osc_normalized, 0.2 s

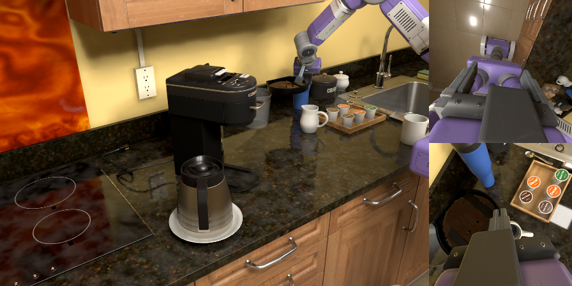R 12 -715 195, -52 -38 -77, -60 80 1, 3. L 297 -5 481, 0 0 -100, 0 -100 0, 94. Camera 1112 326 664, -48 -76 -44, -84 55 -4

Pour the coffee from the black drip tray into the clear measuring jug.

[-0.065, -0.158, -0.007, 0.001, 0.011, 0.062, 1.00, 0.000, 0.000, 0.000, 0.000, 0.000, 0.000, -1.00]
